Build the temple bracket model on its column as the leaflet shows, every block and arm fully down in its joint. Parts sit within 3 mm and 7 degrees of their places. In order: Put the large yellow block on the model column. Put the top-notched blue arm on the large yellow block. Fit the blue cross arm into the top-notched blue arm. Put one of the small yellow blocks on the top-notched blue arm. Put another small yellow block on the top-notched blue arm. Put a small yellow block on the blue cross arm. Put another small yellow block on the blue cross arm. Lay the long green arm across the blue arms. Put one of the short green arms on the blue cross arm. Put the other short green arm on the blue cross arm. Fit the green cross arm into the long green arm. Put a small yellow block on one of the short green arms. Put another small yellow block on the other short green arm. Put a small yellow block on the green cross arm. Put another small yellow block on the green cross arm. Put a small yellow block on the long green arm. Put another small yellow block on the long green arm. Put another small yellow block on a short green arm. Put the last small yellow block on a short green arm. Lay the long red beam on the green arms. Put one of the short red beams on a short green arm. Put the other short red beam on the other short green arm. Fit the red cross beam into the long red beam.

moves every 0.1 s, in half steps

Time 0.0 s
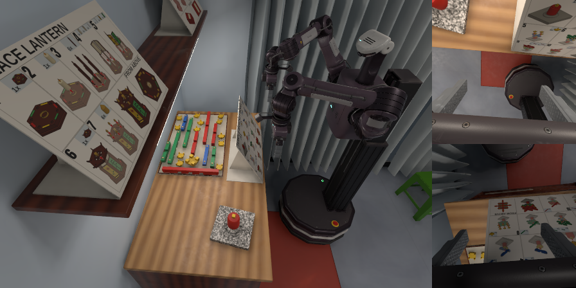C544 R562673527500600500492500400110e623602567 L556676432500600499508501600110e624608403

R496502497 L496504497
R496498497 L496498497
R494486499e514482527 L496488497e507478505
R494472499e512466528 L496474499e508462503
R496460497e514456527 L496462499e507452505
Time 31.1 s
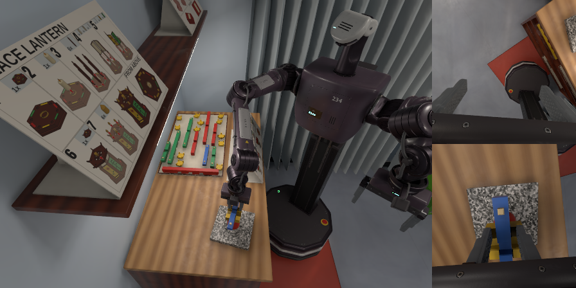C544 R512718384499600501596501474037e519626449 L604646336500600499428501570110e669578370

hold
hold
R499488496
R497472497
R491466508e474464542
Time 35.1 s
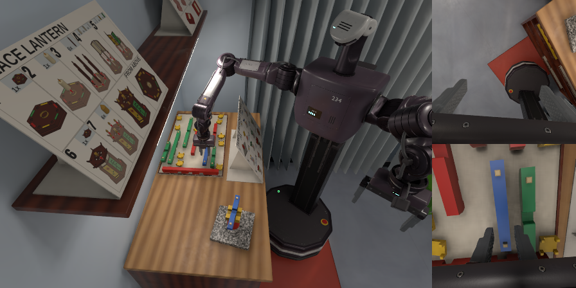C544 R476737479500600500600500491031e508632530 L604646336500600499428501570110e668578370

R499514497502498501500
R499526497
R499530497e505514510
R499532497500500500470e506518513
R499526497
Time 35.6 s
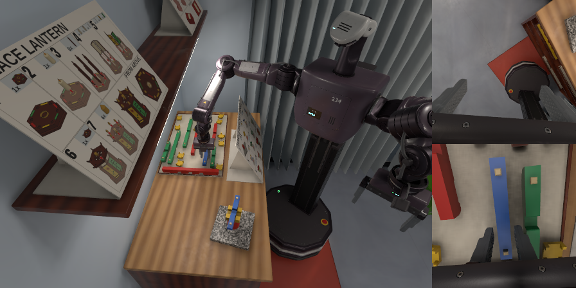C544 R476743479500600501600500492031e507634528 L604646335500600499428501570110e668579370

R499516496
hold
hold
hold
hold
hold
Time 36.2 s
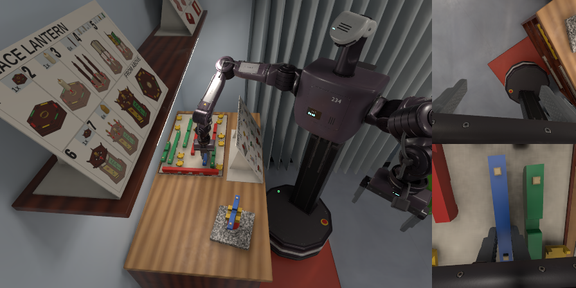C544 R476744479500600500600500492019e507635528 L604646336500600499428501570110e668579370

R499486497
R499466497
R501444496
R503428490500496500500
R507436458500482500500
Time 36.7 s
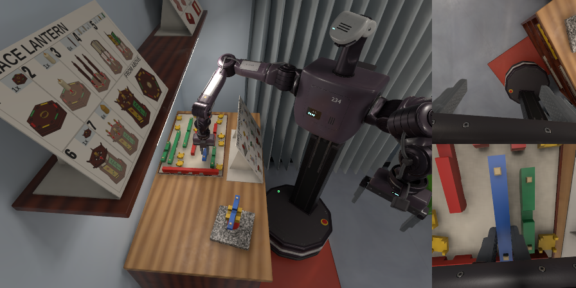C544 R476732478499600500600501493019e509633532 L604646336500600499428501570110e668579370

R515454423503470499500
R521464404503466499500
R522468400502464501500
R523468402500464500500
R527468406500464500500
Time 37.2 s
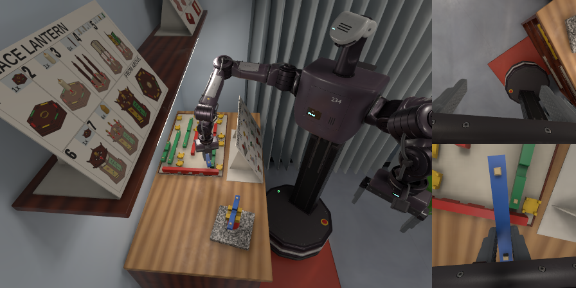C544 R481721454499600501597500525019e503629516 L604646335500600499428501570110e668579370

R528468406500464500500e491474449
R529470404500464500500e495464444
R529470404500464500500e500462448
R532472407500466500500e506462443
R534470408500466500500e510462442
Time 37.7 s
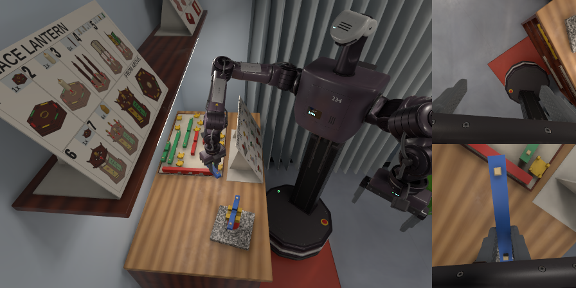C544 R490712429499600501582500557019e502620492 L604646335500600499428501570110e669578370

R537470407500464500500e514466446
R539478407500464500500
R543486407500464500500
R545490407500464500500
R545492407500466500500
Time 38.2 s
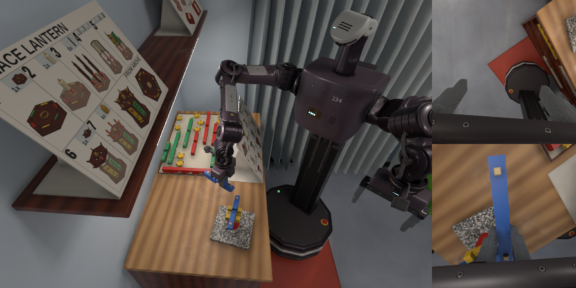C544 R502705403499600500558500582019e509615469 L604646336500600499428501570110e669578370

R547494408500466500500
R548496410500466500500
R543500419500468500500e534490454
R535506431500474500500e530492466
R523512449500484500500e516500482
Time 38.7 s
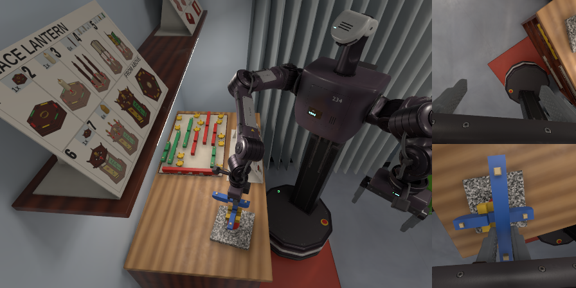C544 R514704381499600500530500595019e522615448 L604646335500600499428501570110e669578370

R514518464500490500500e503502497
R507520479e493498508
R502520488
R498516493
R498512493
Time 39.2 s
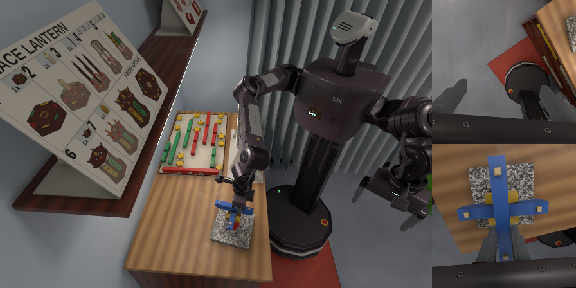C544 R517708377500600500526500597019e526618444 L604645336500600499428501570110e668578370

hold
hold
hold
R499512496
R499522496
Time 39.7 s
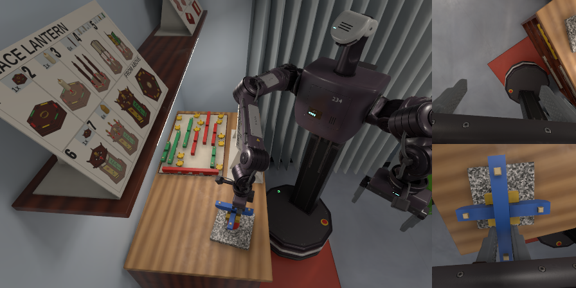C544 R517710377499600500526500597019e526619443 L604645336500600499428501570110e668578370

R497526495
R497524495
R497520495
R499518496
R499516496
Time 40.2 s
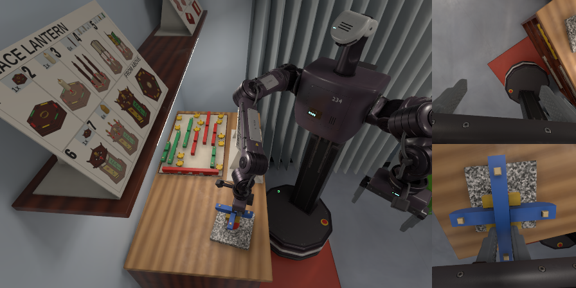C544 R517715377499600500526500597019e525622443 L604646336500600499428501570110e668578370

R497516495
R497516495
R498514493
R498510493
R499506496
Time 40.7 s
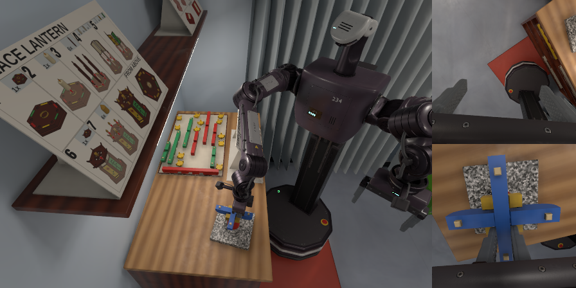C544 R517717377499600500526500597019e526624442 L604646336500600499428501570110e668578370

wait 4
R497506495
hold
hold
R497508495500500500517
R496506494
hold
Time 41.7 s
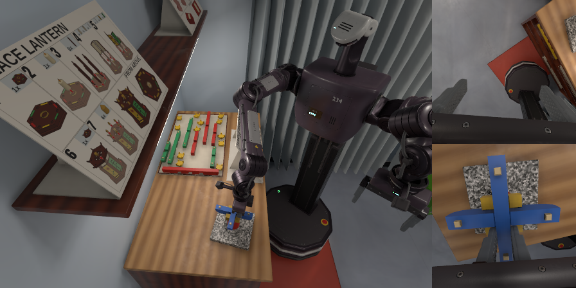C544 R517717377499600500526500597019e525624443 L604646336500600499428501570110e668578370

hold
hold
hold
hold
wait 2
R499490496
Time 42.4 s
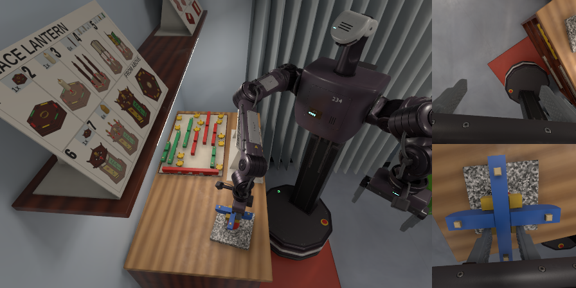C544 R517717377499600500526500597036e525624443 L604645336500600499428501570110e668578370

R497476497500498500503
R486474510497492501500
R472480527496484501504
R456496545495474503500
R444512562492468504500e437468597
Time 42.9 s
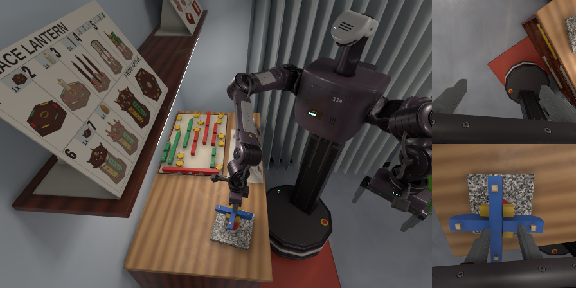C544 R511712383498600496514504599040e518618452 L604645336500600499428501570110e668578370

R440520567492466504500
R440520569492466506500
R440520567492466506500e448502614
R440520567494466506500e457508612
R438522568493466508500e465510613
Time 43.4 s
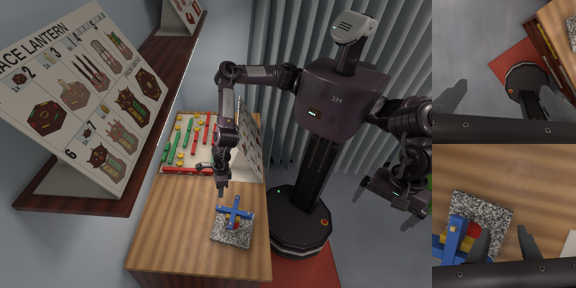C544 R494716403495599487480512597040e506617475 L604646336500600499428501570110e669578370

R440520569493466508503e472516619
R440520569493468508500e479526615
R440520569493468508500e489522612
R438520568492466510500e496524608
R440520569494466511500e503524602
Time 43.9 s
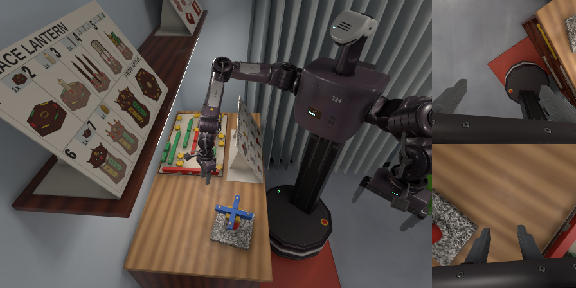C544 R478721424493597478449516585040e501624500 L604645336500600499428501570110e669578370

R440520569494466511500e509522595
R440520569494466511500e513526595
R440520569494468513500
R440518569494468513500
R442520569496468513500
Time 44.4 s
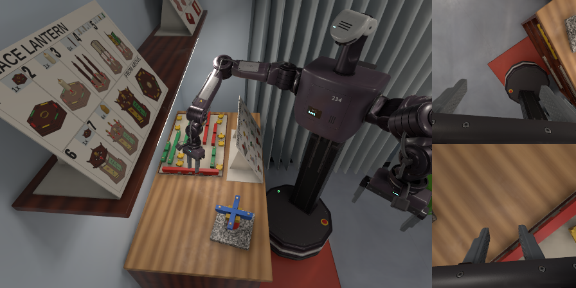C544 R461726444491595469423513563043e504629519 L604646336500600499428501570110e669578370

R440518569495468515500
R440520569495468515500e521524553
R442520567495468515500e519524546
R449520559496472513500
R457518547496478511500
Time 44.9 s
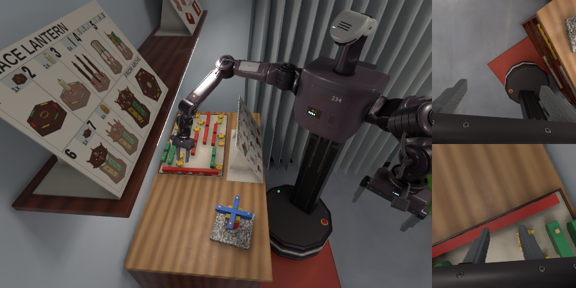C544 R445731463488591461407504537043e507633528 L604645336500600499428501570110e669578370

R467518536499486508500
R478516522501494504500
R487516513499498502500
R493516508
R497514501
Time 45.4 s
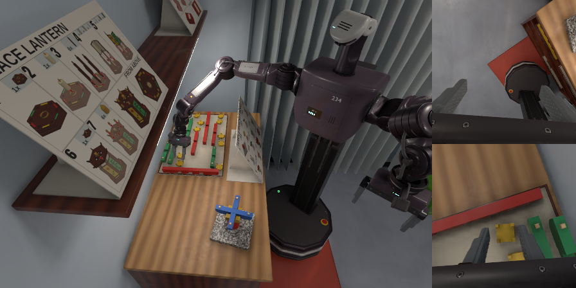C544 R439735470487591459405500530043e507635528 L604646335500600499428501570110e669578370

R499510497
hold
R501504496
hold
hold
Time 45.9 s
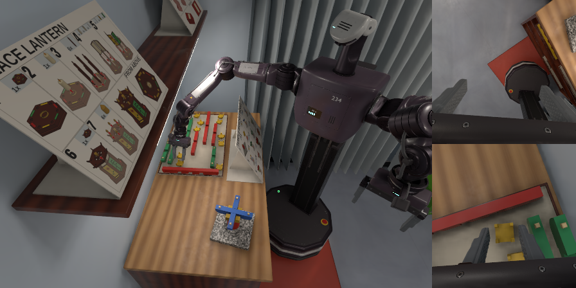C544 R439736470487591460405500530043e507635527 L604646336500600499428501570110e669578370

hold
hold
R501500498
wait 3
R501510498
R503522499
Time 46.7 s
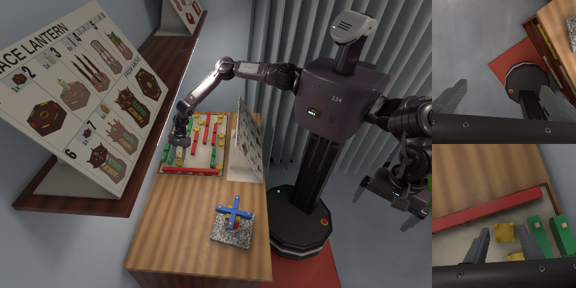C544 R439737470487591460405500530043e507636527 L604646336500600499428501570110e669578370

R501530496502498501500
R501532496
R501532498
R501532498500500500460
R501524496500500500460
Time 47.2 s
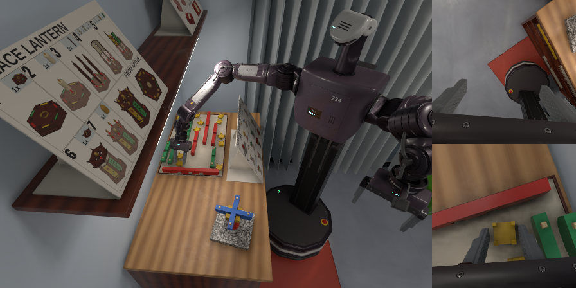C544 R440745470488591460404500529043e505639524 L604646336500600499428501570110e669578370

R501514498500500500460
R499506497500500500462
hold
hold
hold
hold
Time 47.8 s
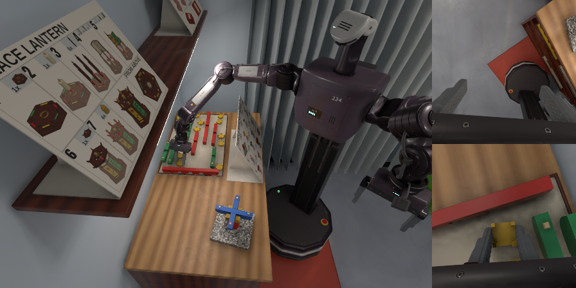C544 R440746470488591460404500529034e505639523 L604646336500600499428501570110e669578370

hold
hold
R501488498
R501470498
R501444496
R505428491
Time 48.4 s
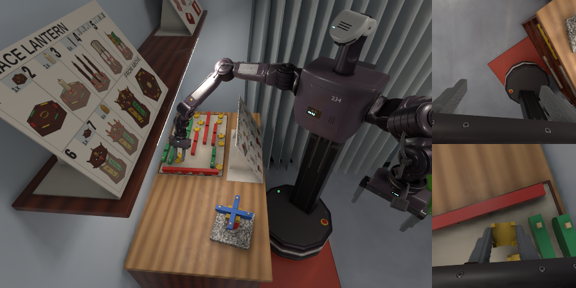C544 R440737470487591460404500530034e506636526 L603646336500600499428501570110e669578370

R523436461
R542456430
R551468414
R553474408
R553476410500498500500
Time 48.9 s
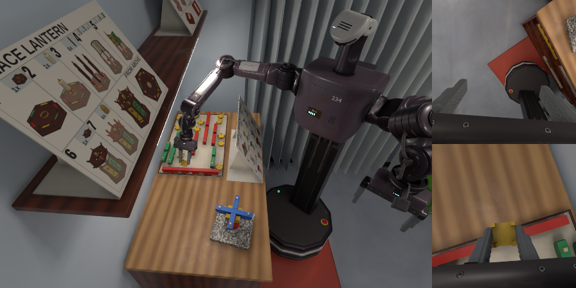C544 R452725450487591460404500529034e507633527 L604646335500600499428501570110e669578370

R554476412
R554476412
R554476412
R553476410
R552478412501498498500
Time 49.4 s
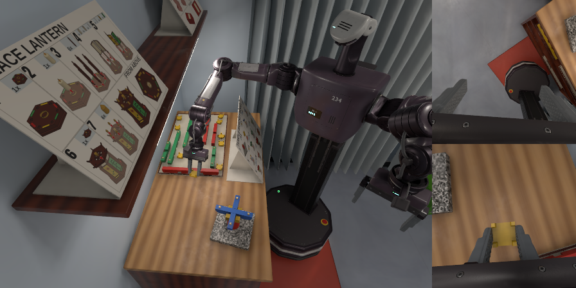C544 R467717427488591460404500528034e503632517 L604646336500600499428501570110e669578370

R552478412
R552476412e493486462
R552476412e495480456
R554478412
R554480412
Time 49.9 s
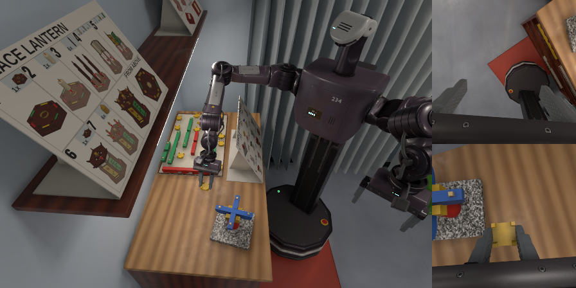C544 R482710403489591460404500528034e501628499 L604646335500600499428501570110e669578370

R553482410
R553486410
R553488410
R554492410500498500500
R553494410
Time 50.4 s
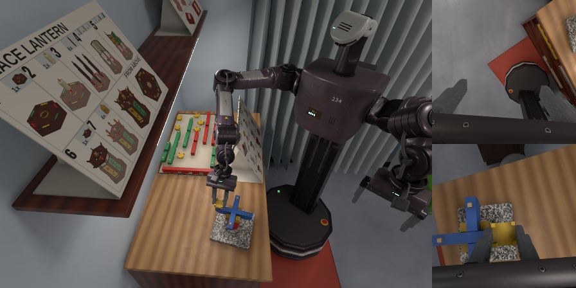C544 R497706378489591460404500527034e504627477 L604646336500600499428501570110e668578370

R547496421
R539500433
R527506448
R518510464
R512512477
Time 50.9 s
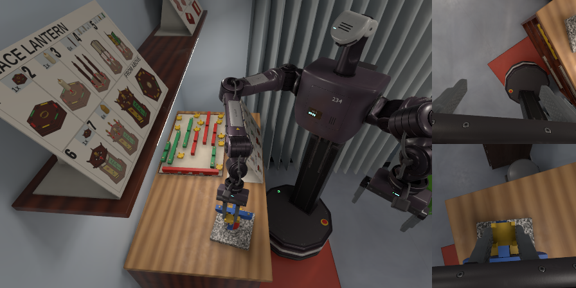C544 R506706364489591460404500527034e510628461 L604646336500600499428501570110e668578370

R507514485
R503514490
R500512494
hold
hold
hold
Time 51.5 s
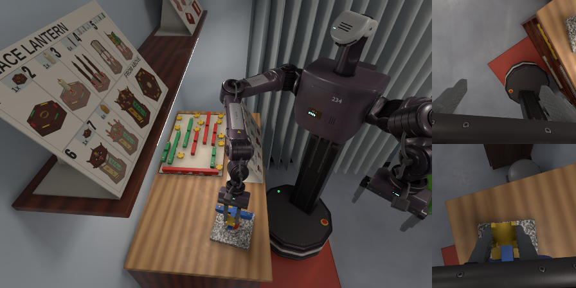C544 R507708363489591459404500527034e511630459 L604646336500600499428501570110e668578370

R497510495502500501500
R496516494
R497518495e489490520
R499514496e488488523
R501512496e486498523
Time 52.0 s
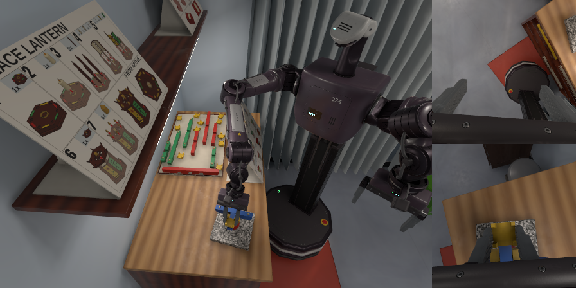C544 R507711363489591460404500527034e512629458 L604646336500600499428501570110e668578370

R499510496
R497506495
hold
hold
R499504496502500501517
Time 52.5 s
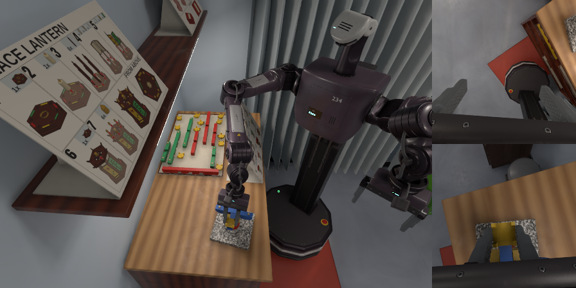C544 R507712363489591460404500527034e512630458 L604646336500600499428501570110e669578370

hold
hold
hold
hold
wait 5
R498506493
